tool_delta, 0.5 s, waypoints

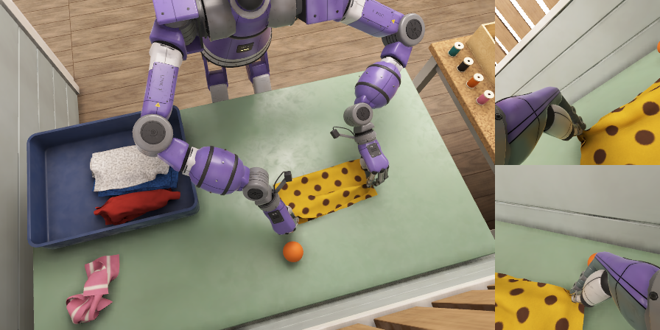R 150 1007 221, 42 88 22, 26 11 -96, 0, tips 13 43 124, 20 50 125, 3 48 126, -13 47 121. L 399 1000 338, 19 88 -43, -33 47 82, 0, tips 13 -47 123, 23 -50 126, 3 -50 127, -12 -47 121. Base. Camera 1040, 1 93 37, 100 -1 0

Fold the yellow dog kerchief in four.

R494503508495500498500t505525488i499485493m502491495r500500500 L500520507488500500500t505475487i496518492m502511494r500500500 B500500500
